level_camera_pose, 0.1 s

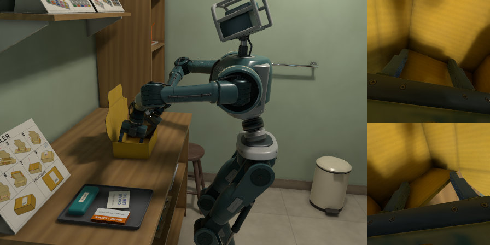R -216 591 1538, -63 77 13, -75 -64 15, 81. L -239 611 1345, -26 96 -5, 96 26 -6, 80. Base. Camera 649, 1 34 94, 100 -2 0
R446648635437577513425436515081 L440653586474596495596526494080 B500500500

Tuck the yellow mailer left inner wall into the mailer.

R446651636441579513422439515080 L441655585487599494599512491080
